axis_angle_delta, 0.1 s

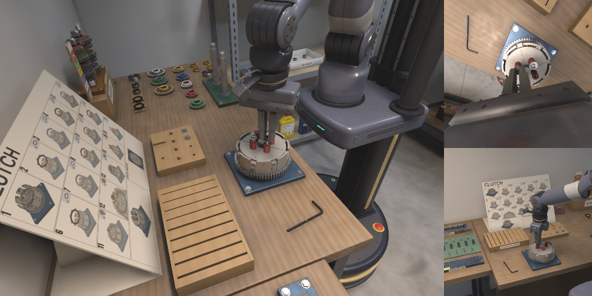R 418 209 999, 0 0 -100, 71 -71 0, 9. Base. Camera 635 631 1344, -20 -75 -63, -95 31 -8

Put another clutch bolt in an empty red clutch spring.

position: 0.0 0.0 -0.5; gripper: 0.0
base: 0.0 0.0 0.0
